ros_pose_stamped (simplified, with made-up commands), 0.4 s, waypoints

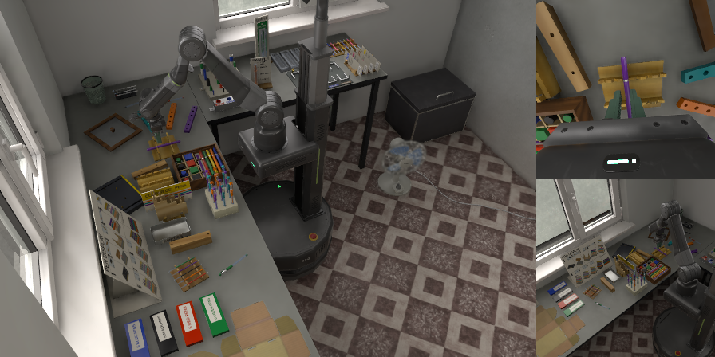R 508 -240 74, 0 0 -100, -9 -100 0, 15. Base. Camera 735 1463 1514, -28 -63 -72, -90 43 -2
pose: {position: {x: 0.5082, y: -0.2397, z: 0.0744}, orientation: {x: 0.999, y: -0.044, z: -0.001, w: 0.002}}
gripper: {position: 0.0151}
base: {forward: 0.0000, left: 0.0000, turn_left: 0.000}

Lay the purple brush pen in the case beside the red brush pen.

pose: {position: {x: 0.5100, y: -0.2417, z: 0.0364}, orientation: {x: 0.999, y: -0.033, z: -0.001, w: -0.001}}
base: {forward: 0.0000, left: 0.0001, turn_left: 0.000}
